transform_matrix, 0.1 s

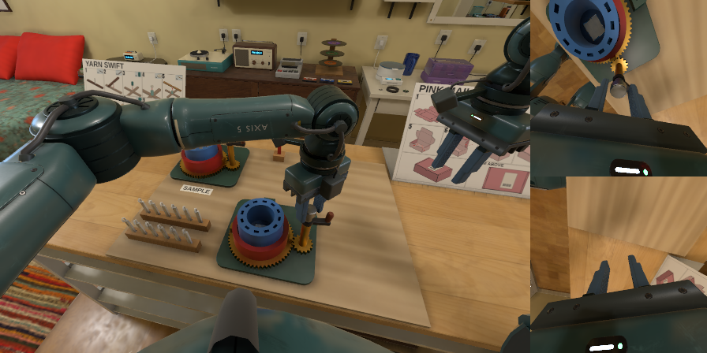R 384 -375 243, -1 -1 -100, 98 17 -1, 34. L 383 -125 155, -2 0 -100, 48 -88 -1, 35. Base. Head -6 43. Camera 112 -8 510, 73 -7 -68, -10 -100 0
right matrix: -0.173 0.985 -0.008 0.384 0.985 0.173 -0.011 -0.375 -0.009 -0.009 -1.000 0.243; gripper: 0.034
left matrix: 0.879 0.476 -0.024 0.383 0.476 -0.879 0.002 -0.125 -0.021 -0.013 -1.000 0.155; gripper: 0.035
base: 0.000 0.000 0.000
head: -0.099 0.749

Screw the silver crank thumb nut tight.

left matrix: 0.516 0.856 -0.024 0.382 0.857 -0.516 -0.002 -0.125 -0.014 -0.019 -1.000 0.155
head: -0.097 0.750
